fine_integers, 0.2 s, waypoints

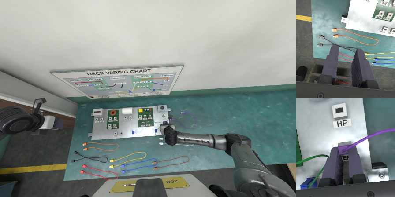R 299 -144 54, 53 0 -85, 1 -100 0, 13. L 300 450 337, 0 0 -100, 0 -100 0, 24. Base. Head -4 69. Camera 216 -4 852, 36 -2 -93, -6 -100 0
29878,-14382,5435,-30169,-80,-8740,1275,30001,44965,33689,31407,40,40,2400,0,0,0,-635,12014

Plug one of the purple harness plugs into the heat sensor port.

29983,-14389,4847,-30207,-83,-8634,38,30030,44994,33742,31410,39,42,2400,0,21,0,-629,12011
